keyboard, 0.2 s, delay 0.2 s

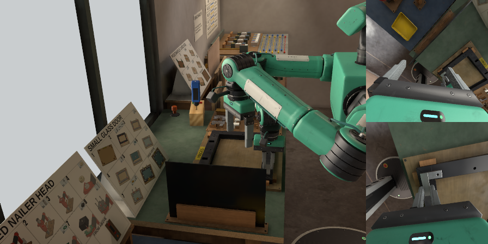R 284 772 1284, 0 100 0, -97 0 25, 17. L 138 513 1037, 1 100 0, -33 0 94, 110. Base. Camera 821, -2 41 91, 100 6 0

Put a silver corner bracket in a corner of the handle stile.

R> f5 x17
